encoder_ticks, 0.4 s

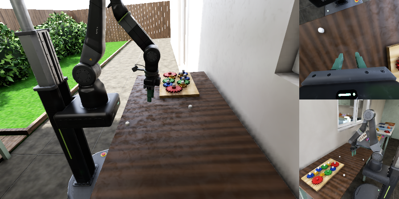R joints -2 30 113 3 43 12, 381 -46 103, -11 3 -99, 22 98 1, 38. Torso joints 462. Base. Camera 441 -816 490, -8 89 -46, 100 4 -8
2027,2388,3339,2084,2537,2183,38,462,0,0,2048

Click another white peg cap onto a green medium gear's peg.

2213,2380,3448,2080,2469,2135,38,462,0,0,2048
